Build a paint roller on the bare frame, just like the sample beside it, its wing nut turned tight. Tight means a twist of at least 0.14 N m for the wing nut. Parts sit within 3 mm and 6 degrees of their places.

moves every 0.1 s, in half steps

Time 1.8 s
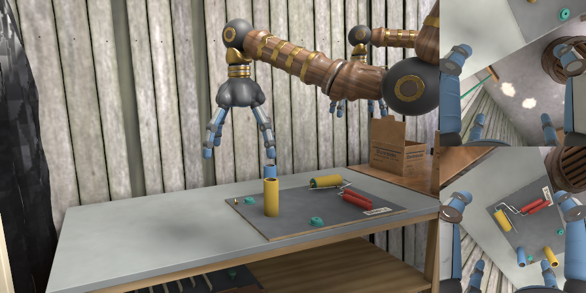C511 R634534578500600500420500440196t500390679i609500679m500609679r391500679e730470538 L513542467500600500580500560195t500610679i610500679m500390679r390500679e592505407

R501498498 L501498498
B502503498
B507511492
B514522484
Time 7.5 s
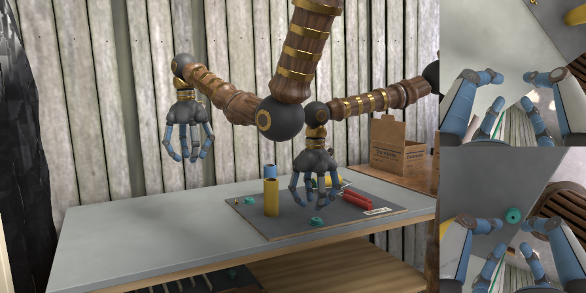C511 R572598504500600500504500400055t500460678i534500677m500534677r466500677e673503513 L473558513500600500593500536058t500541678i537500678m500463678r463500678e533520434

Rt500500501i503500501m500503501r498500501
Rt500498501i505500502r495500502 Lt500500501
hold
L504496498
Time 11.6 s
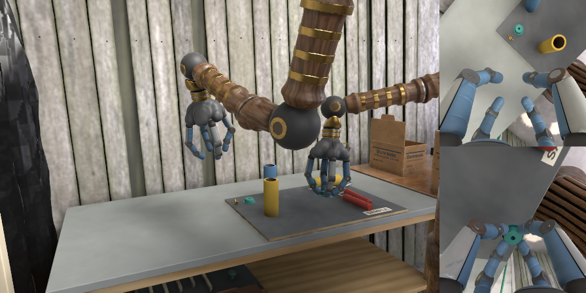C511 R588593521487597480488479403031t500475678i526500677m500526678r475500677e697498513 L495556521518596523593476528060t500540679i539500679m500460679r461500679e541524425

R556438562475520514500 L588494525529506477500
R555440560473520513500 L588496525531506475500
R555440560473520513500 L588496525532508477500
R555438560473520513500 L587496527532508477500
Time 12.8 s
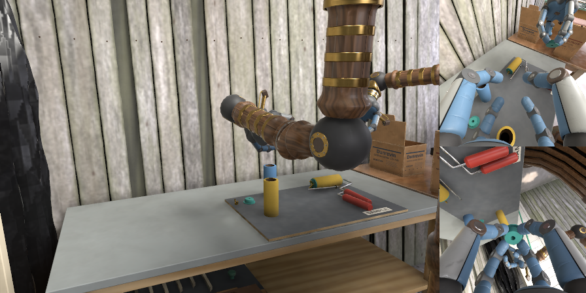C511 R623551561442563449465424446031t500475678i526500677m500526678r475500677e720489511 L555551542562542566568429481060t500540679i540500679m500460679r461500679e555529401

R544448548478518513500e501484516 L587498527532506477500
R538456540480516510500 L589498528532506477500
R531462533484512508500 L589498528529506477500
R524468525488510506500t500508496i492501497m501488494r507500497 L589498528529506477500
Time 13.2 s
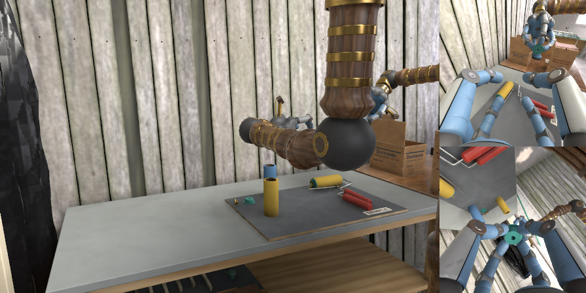C511 R631541571431551448466414461031t500475678i526500677m500526678r475500677e721486513 L573550548570518569556425463060t500540679i540500679m500460679r461500679e556529401

R513482512493506502500 L587498527531506478500
L589498528531506478500
L589498531531506478500
L590498529531506478500
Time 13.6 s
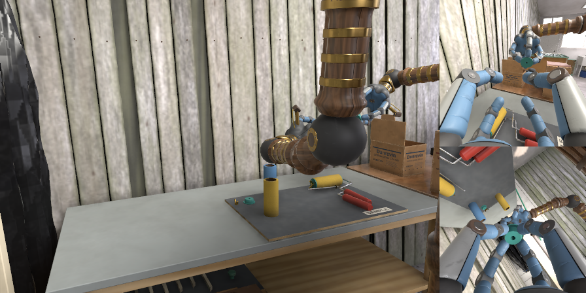C511 R634538573428547449467412466031t500475678i526500678m500526678r475500677e721486513 L595548556574487565539429442060t500540679i540500679m500460679r461500679e555528410

L589498528529506477500
L586498529528506479500
L577494527525506483500
L567492524521504485500
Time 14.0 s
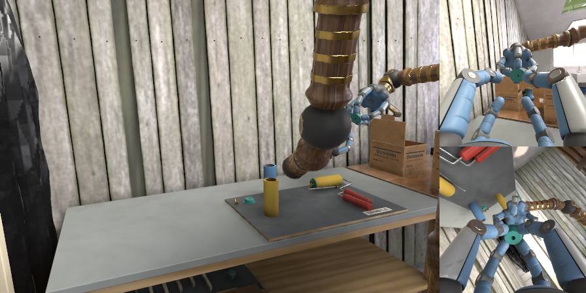C511 R634538574428547448467412466031t500475678i526500678m500526678r475500677e721486513 L614547562573462556525438426060t500540679i540500679m500460679r461500679e556524431

L561488522517504487500
L552480524510502493500
L544474525
L532476521
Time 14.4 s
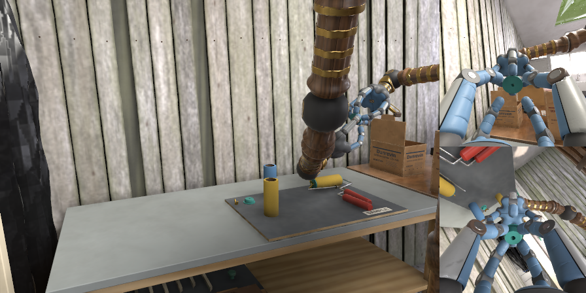C511 R634538574428547448467412466031t500475678i526500678m500526678r475500677e721486513 L626543568571452551520443420060t500540679i540500679m500460679r461500679e562517446

L520482513
L509490504
hold
hold
hold
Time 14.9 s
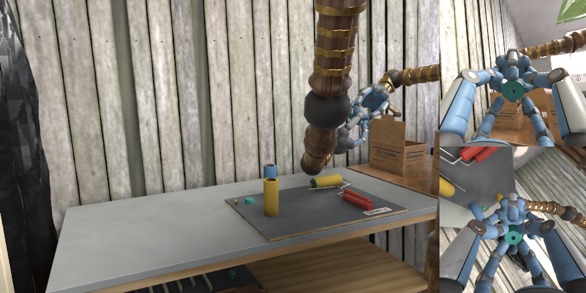C511 R633538573428547448467412466031t500475678i526500678m500526678r475500677e721486513 L629541570571453552520443420060t500540679i540500679m500460679r461500679e563517448

hold
hold
R496496495 L495496494
hold
Ri493502497m500487494r506500498
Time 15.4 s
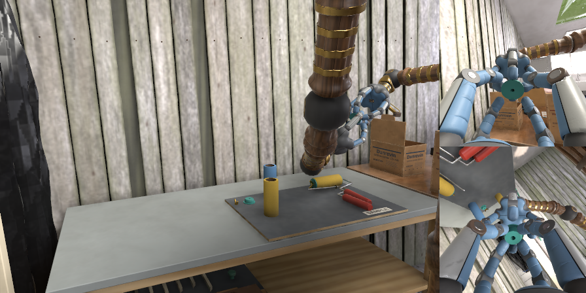C511 R633538573428547448467412466031t500475678i526500678m500526678r475500677e721486513 L629541570572453552520443420060t500540679i540500679m500460679r461500679e563517447

hold
hold
Lt500496500i496500500m500504500r504500500
Ri494498497m500497499r506500497 Lt500494500i495500500m500505500r505500500
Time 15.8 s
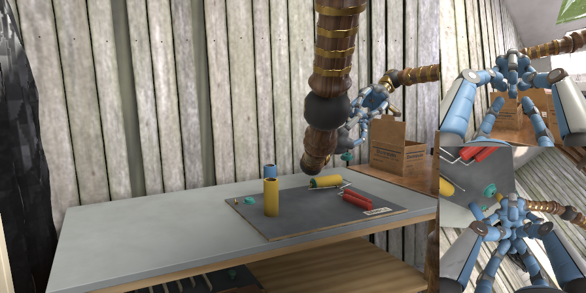C511 R633538573428547448467412466012t500483675i519502675m500514673r481500676e721486513 L629541570572453552520443420056t500538679i538500679m500462679r462500679e563517447

Rt500501500 Lt500494500i494500500m500505500r505500500
Rt500497504i503499504m500506506r498500504 Lt500494500i494500500m500506500r506500500
Lt500494500i494500500m500505500r505500500
Rt500499503i503500504m500503504r498500504 Lt500494500i494500500m500506500r506500500
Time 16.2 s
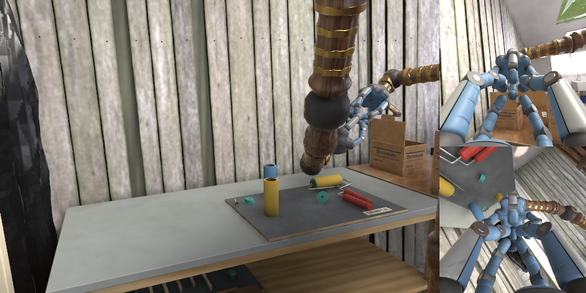C511 R633538573428547448467412466020t500480678i521500678m500519678r480500679e721486513 L629541570572453552520443420042t500530679i531500679m500468679r469500679e563517447

Rt500503501i498500501m500497501r503500501 Lt500494500i494500500m500506500r506500500
Rt500504500i496500500m500495500r505500500 Lt500494500i494500500m500506500r506500500
Rt500505500i495500500m500495500r506500500 Lt500494500i494500500m500506500r506500500
Rt500505500i495500500m500495500r506500500 Lt500494500i494500500m500506500r506500500
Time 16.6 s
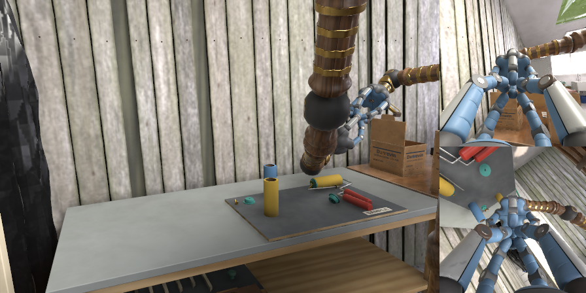C511 R633538573428547448467412466010t500485679i517500679m500515679r485500679e721486513 L629541570572453552520443420028t500522680i524500679m500475679r475500679e563517447

Rt500505500i495500500m500495500r506500499 Lt500494499i494500499m500506499r506500499
Rt500505500i495500500m500495500r506500499 Lt500499499i494500499m500506499r506500499
Rt500505500i495500500m500494500r506500500 Li499500499m500506499r501500499
Rt500506499i494500499m500493499r507500499 Lt500496498i496500498m500504498r504500498
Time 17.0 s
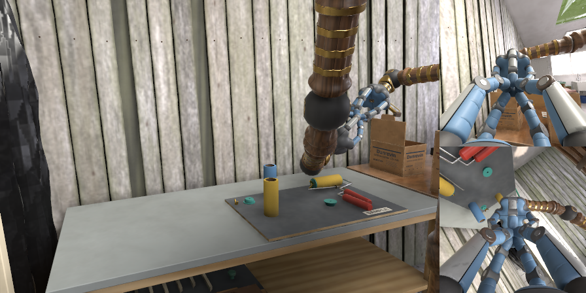C511 R633538573428547448467412466003t500489680i514500680m500512681r488500681e721486513 L629541570571453552520443420022t500521679i521500679m500480679r479500679e563517447

Rt500505499i493500499 Lt500492497i492500496m500507496r508500496
Rt500504498i495500498m500494497r507500497 Lt500498499i495500498m500504498r504500498
Rt500507497i492500496m500490495r510500495 Lt500496497i491500496m500509496r508500496
Ri492500496r511500495 Lt500493496i487500493m500514493r512501494
Ri492500496
Rm501491495r509499495 Li488499494m500512494
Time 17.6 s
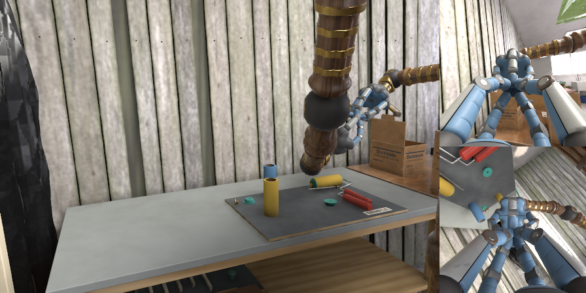C511 R633538573428547448467412466001t500490681i512500681m500511681r489500681e721486513 L629541570571453552520443420019t500520678i520501679m500481679r480500678e563517447

Rt500505496m501492495
Ri493500496r508500495
Ri492500495r509500495
Ri492500496r508500495
hold
Ri492501496m502492495 Lm501512494
Rm502492496r508501496
Rt500505497i493501496
Rm502493496
Rr507501496
Rt500504497m503493496
Rm503493496
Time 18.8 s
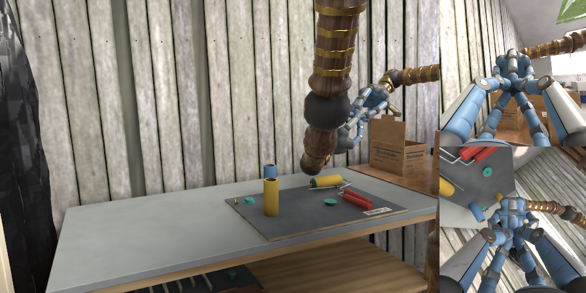C511 R633538573428547448467412466002t500490679i512500680m500511680r489501680e721486513 L629541570571453552520443420019t500519678i520500679m500481679r481500678e563517447

Rr507500496
Li488498494
Rr506500496
Ri493500496m503494496
Rm504494496
Rt500504497i494500496
Rt500503498r506501497
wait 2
Rt500503498m504495497r505501497
Ri494500497
Lr510501495
hold
Rt500496500i500500499m505502500r497502500
Rt500499500i497500500m505500500r500502500
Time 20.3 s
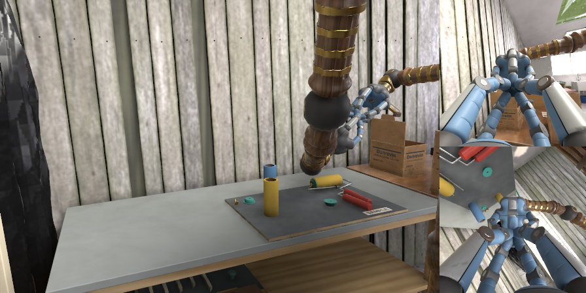C511 R633538573428547448467412466003t500489678i513500679m501511679r488500679e721486513 L629541570571453552520443420019t500519678i520500679m500481679r480500678e563517447

Rt500499500 Lm501513493
Rt500498501r499502501 Li488498494
Rt500499500i496500499m505499499r500502500 Lr511502495
Rt500499500
Rt500499500
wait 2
Rt500498500
Rt500496500i496500497m505501498r499502499
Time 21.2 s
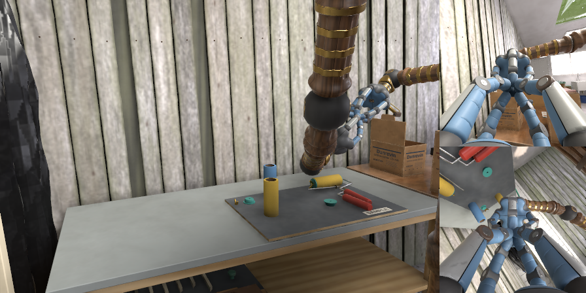C511 R633538573428547448467412466004t500488677i512500680m501512679r488500679e721486513 L629541570572453552520443420019t500519678i520500679m500481679r481499679e563517447

Rt500499498i491500494m505496495r503502496
Rt500502497i487500491m505492493r508502493
Li488497494m502513493
Rt500500499i491500495m504495497r504502498 Li490497494m501511494
